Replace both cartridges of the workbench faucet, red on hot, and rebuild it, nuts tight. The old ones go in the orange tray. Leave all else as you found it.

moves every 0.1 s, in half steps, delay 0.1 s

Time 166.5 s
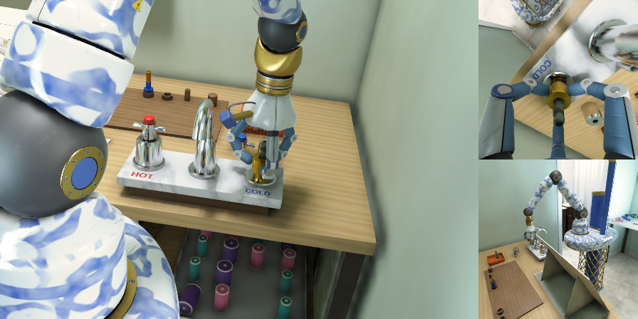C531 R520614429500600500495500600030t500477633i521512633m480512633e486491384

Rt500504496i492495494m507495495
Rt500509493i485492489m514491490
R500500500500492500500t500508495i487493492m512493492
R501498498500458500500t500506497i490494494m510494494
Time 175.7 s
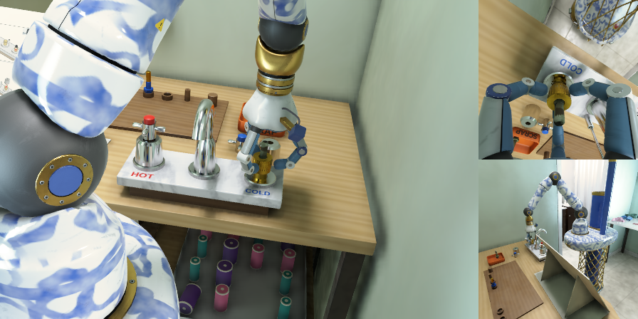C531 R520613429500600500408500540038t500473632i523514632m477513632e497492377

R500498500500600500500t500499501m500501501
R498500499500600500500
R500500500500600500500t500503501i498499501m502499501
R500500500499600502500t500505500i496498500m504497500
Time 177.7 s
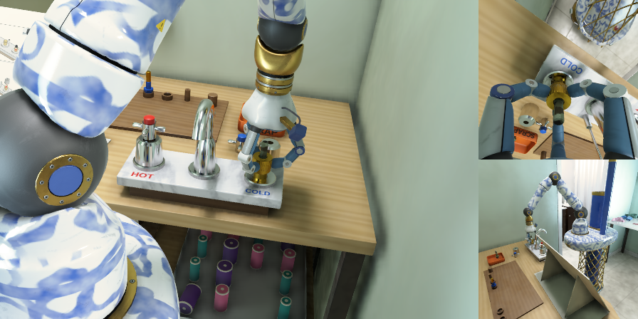C531 R520613429500600500401500490028t500478631i519512632m481510632e500493375

R503498497501398498500
R503498497501398498500t500504498i493495496m509496495e519506485
R503498497500398500500t500501500i497498499m503499499
R503498497500412500500t500499500i501500500m500501500
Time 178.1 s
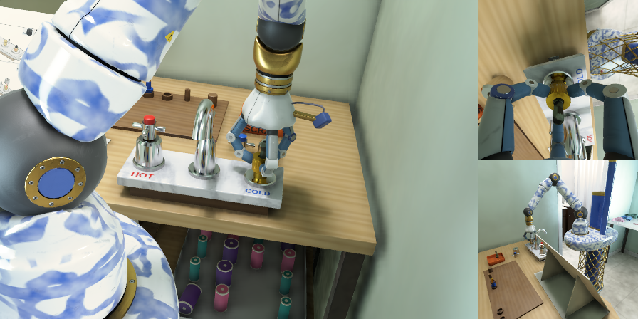C531 R520613429500600500441500419029t500477632i519512632m480510633e505494372

R502498499500482500500i501501500m499501500
R502498499500558500500t500498499i502501499m500501499
R502498501500594500500t500498499i503501500m499501499
R500500500500600500500t500497500
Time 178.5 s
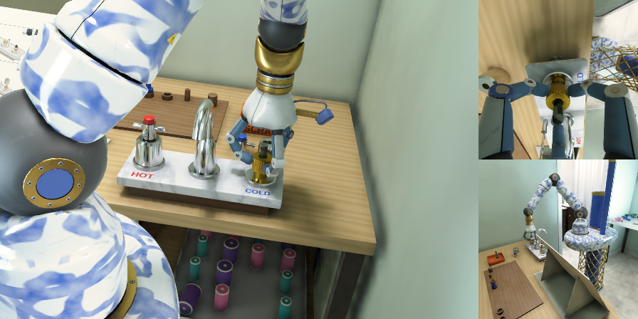C531 R520613429500600500420500441034t500475631i521513632m478513633e503494373

R502500501500602500500m499500499
R500500500500602500500
R500500500500602500500
R500500500500600500500m499500500
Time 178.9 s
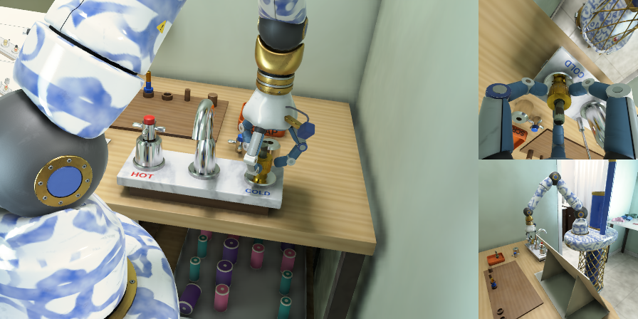C531 R520613429500600500402500522037t500473632i523513632m477513632e498492377

R500498500500600500500
R498498499499600502500t500499501i501501501m499501501
R498500499499602502500
R500500500500602500500t500503501i498499501m502499501
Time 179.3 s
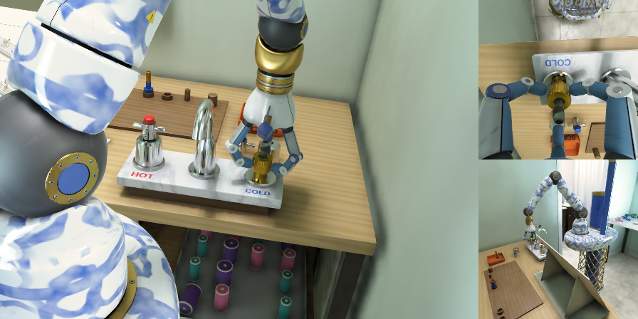C531 R520613429500600500444500583038t500473632i523514633m476514633e492491380

R500500500500600500500t500505500i496497500m504498500
R500500500500594500500t500505500i496497500m505497500
R500500500500558500500t500504500i498499500m505497500
R502500501500520500500t500499500i498500499m501499499
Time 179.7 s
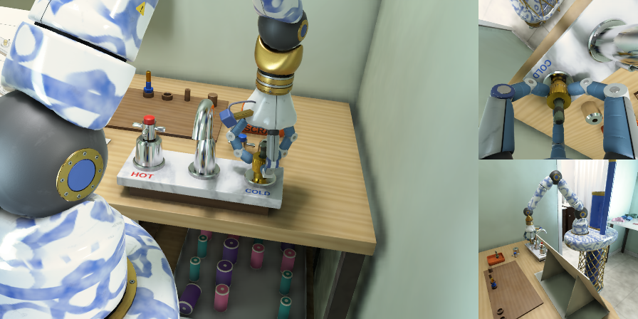C531 R520613429500600500495500600031t500477633i522512634m480512634e488491383

Rt500501498i494498496m504497497
R500500500500500500500t500504497i490495495m507496495
Rt500505497i491495495
R500498500500492500500
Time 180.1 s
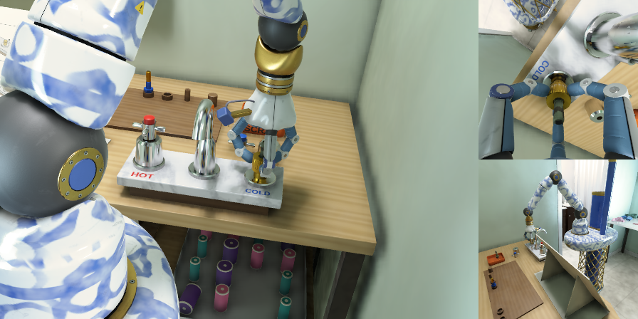C531 R520613429500600500495500600029t500477632i520511632m481511632e488491383

R501498498500458500500
R501498498500420500500
R502498499500402500500m507497496
R501498498500398500500t500505497i491494494m508496495
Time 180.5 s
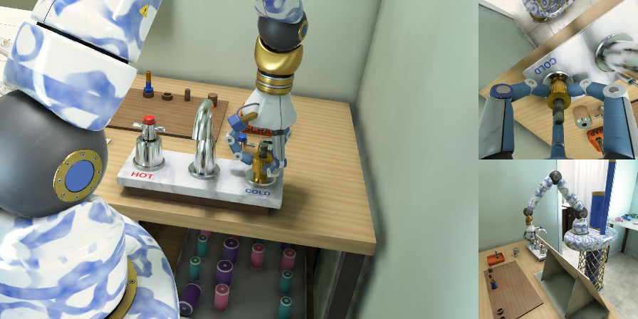C531 R520613429500600500441500581029t500478632i520512632m481511632e492491381

R501498498500398500500t500506497i490493494m509495495
R501498498500398500500i489493493m510495494
R501498498500398500500
R502498499500398500500i490493494
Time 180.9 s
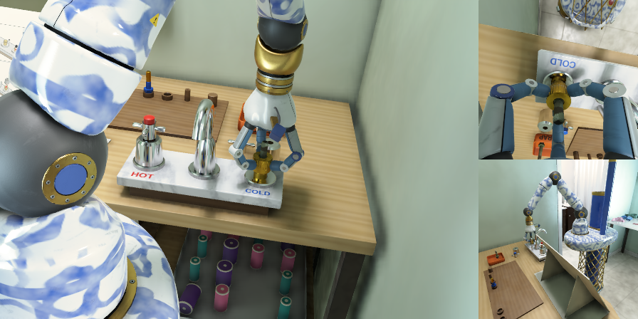C531 R520613429500600500402500518028t500478631i520511632m481511632e497492377

R502498499500398500500
R502498499501398498500
R502498499500398500500
R502498499500400500500t500504498i492494496m508496496
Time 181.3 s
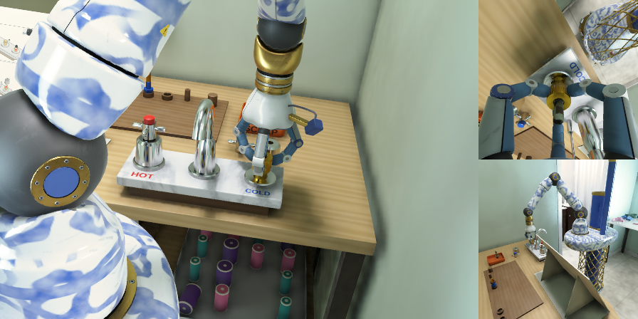C531 R520613429500600499416500445028t500478632i520511632m481511632e502493374

R502498499500398500500t500501499i497498499m503499499
R502498499500412500500t500499500i501500500m500501500
R502498499500482500500t500499500i501501500m499501500
R502498499502558501500t500498500i502501500
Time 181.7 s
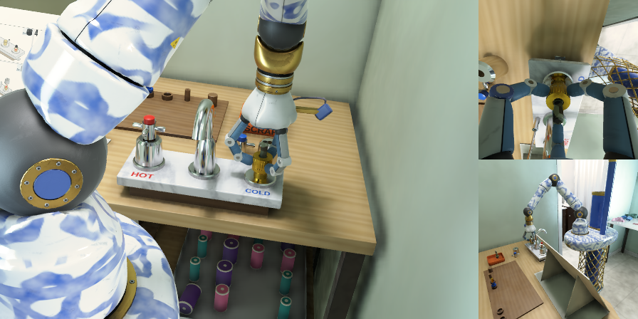C531 R520613429500600500439500421032t500477632i520512633m478512633e506495371

R500498500502594501500t500497500i502501500m499501500
R500500500500602500500i503501500m498500499
R500500500500602500500
R500500500500602500500m499500499
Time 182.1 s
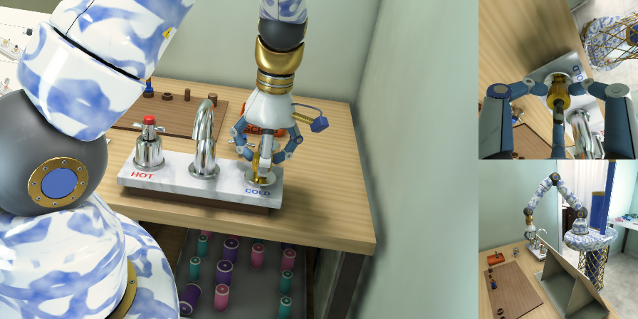C531 R520613429500600500401500484037t500474632i523513633m477513632e500493374

R500500500499602502500t500499500
R500500500499600502500
R500500500500600500500
R500498500500600500500t500499501i500501500m500501501
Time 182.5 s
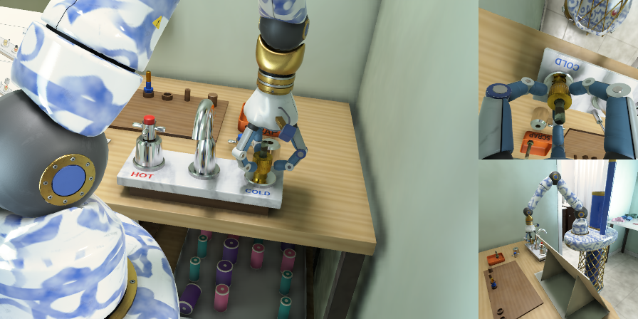C531 R520613429500600500417500556038t500473632i524513633m477513632e495492378

R498498499500602500500
R500500500500602500500t500503501i497499500m502499501
R500500500500600500500t500505500i495497500m504497500
R500500500500594500500t500505500m505497500
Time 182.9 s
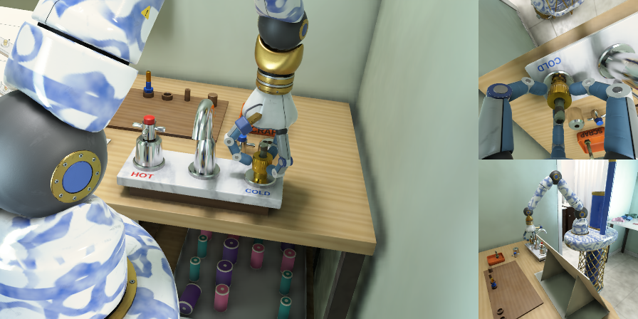C531 R520613429500600500478500598032t500476633i521512633m479512633e490491381

R500500500500558500500t500504500i500499500m505497500
R500500500500520500500t500499500i500501499m501500500
Rt500501498i494498497m504498497
Rt500504496i489495494m508495494
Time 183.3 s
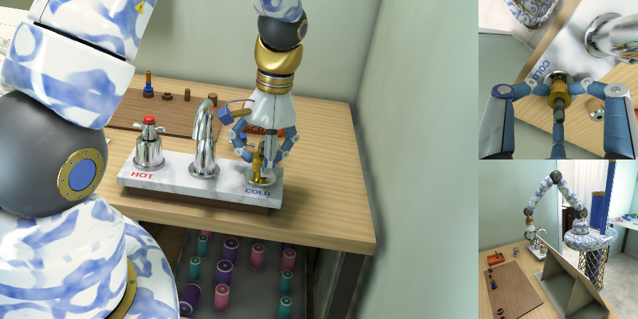C531 R520613429501600500495500600031t500477632i522512633m480512633e488491383

R500500500500494500500t500504497
R500498500500458500500
R500498500500420500500t500503499i492496496
R502498499500402500500i492495496m509497496
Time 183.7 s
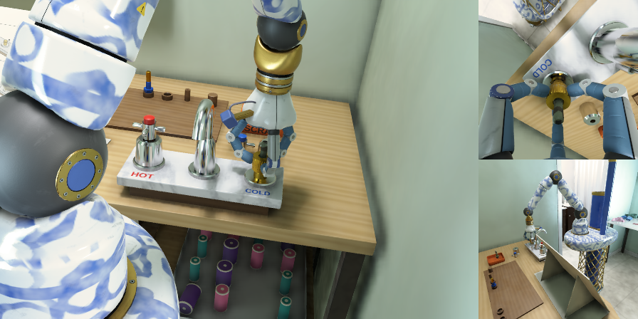C531 R520613429500600500457500590029t500478631i520511632m480510632e490491381

R502498499500398500500t500505498i491494495m510497495
R501498498500400500500i490493494m511496494
R501498498500400500500t500506497i489493493
R501498498500398500500m511495494
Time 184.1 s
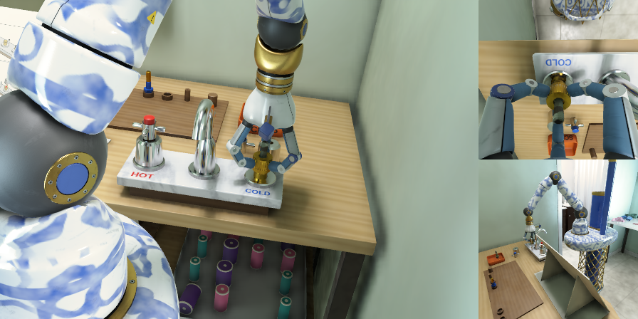C531 R520613429500600500407500536028t500478631i519511632m481510632e495492378

R502498499500398500500t500505497
R502498499500398500500
R502498499500398500500
R502498499500400500500
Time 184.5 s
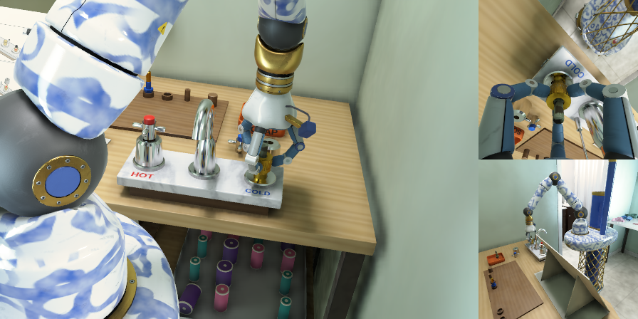C531 R520613429500600500404500471028t500478631i519512632m480510632e501493374

R502498499500400500500t500504498i493494495m509497495
R502498499500398500500t500501500i497498499m503499499
R502498499500412500500t500499500i501500500m500501500
R502498499500482500500t500499500i501501500m500501500
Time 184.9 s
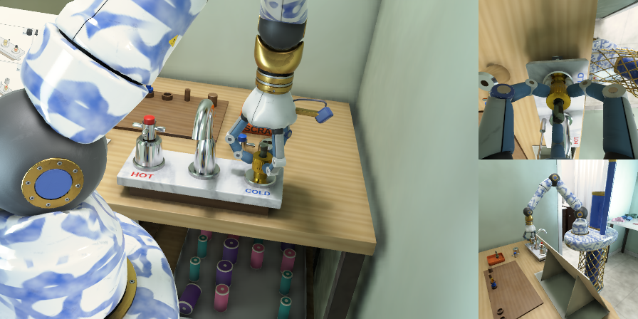C531 R520613429500600500449500414031t500477632i519512633m478511633e507495371

R501498498502558501500t500498500i502501500m500501500
R501500498502596501500t500498500i503501500m499501500
R500500500500604500500t500497499i503502500m498500499
R500500500500602500500i502501500
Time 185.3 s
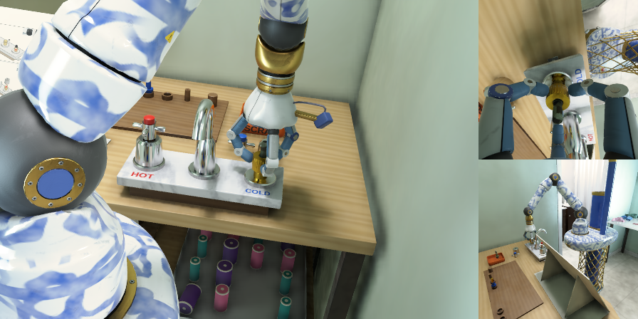C531 R520613429500600500406500466036t500474631i522514633m477512633e502493373

R500498500500600500500t500499500m499500499
R500500500499602502500i501500500
R499500502499602502500t500499501m500501500
R500500500500600500500
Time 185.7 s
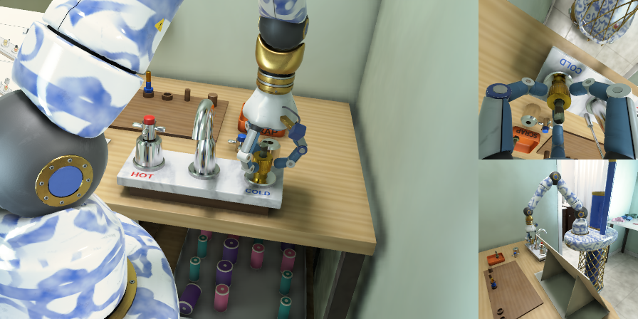C531 R520613429500600500405500531038t500474632i523514633m476513632e497492377

R500498500500600500500
R500500500500602500500
R500500500500602500500t500503501i497498500m502499501
R498500499499600502500t500505501i496497500m504498501
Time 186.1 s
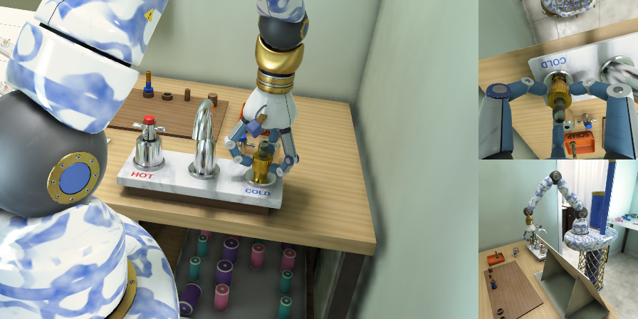C531 R520613429500600500452500588037t500473632i523514633m477513632e491491380

R500500500499594502500t500505500i496497500m504498500
R502500501500560500500t500504500i499500500m505497500
Rt500498500m505497500
Rt500499499i498500499m501500499
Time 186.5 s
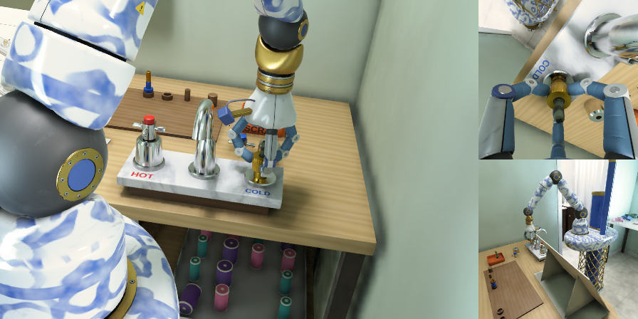C531 R520613429500600500495500600031t500476633i522512633m482511634e488491382

Rt500502498i493497497m504498497
R498500499500492500500t500504498i493496496m505497496
R498498499500458500500i493496496
R501498498500420500500t500504498i493496496m507497496
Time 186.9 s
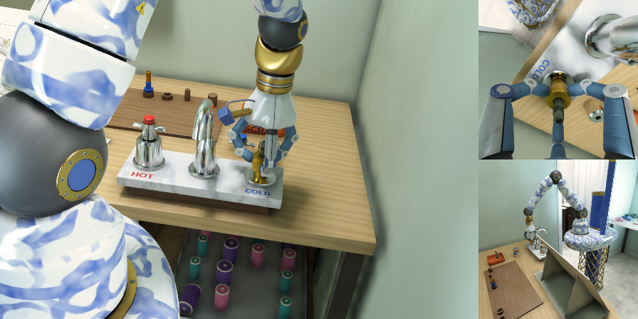C531 R520613429500600500482500598029t500477632i520512633m481510633e489491382

R501498498500402500500i492495496
R501498498500400500500t500505498i491494495m509496495
R501498498500398500500t500506497i491493494m510495494
R501496498501398498500i490493493m511495493
